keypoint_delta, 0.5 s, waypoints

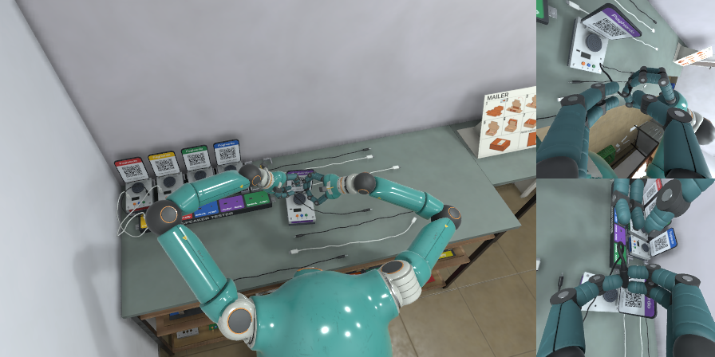R 125 1144 795, -78 56 29, -18 -64 75, 5, tips 0 -12 128, 12 10 130, -12 9 131. L 76 1094 770, 61 72 32, 68 -69 26, 18, tips 0 18 145, 12 -17 147, -12 -17 146. Base. Camera 1388, -1 80 59, 100 1 0

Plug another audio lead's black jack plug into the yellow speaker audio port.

R500500500499497504500503497t500507496i500491495m500493496 L525497507488513503476513502t500500500i500500500m500500500
